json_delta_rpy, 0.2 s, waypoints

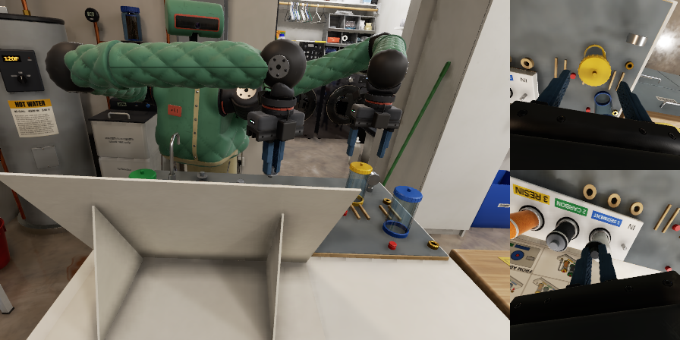R 605 444 1071, -1 -1 -100, -71 70 0, 13. L 407 665 1068, 0 0 -100, -26 97 0, 74. Base. Camera 1135 522 1314, -88 -19 -43, -24 97 6

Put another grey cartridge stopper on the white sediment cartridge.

{"right": {"position": {"x": 11.8, "y": 20.9, "z": -4.0}, "rotation": {"roll": 0.3, "pitch": -0.5, "yaw": 0.0}, "grip": 0.00}, "left": {"position": {"x": 0.2, "y": 0.0, "z": -0.1}, "rotation": {"roll": 0.0, "pitch": -0.1, "yaw": 0.0}}}
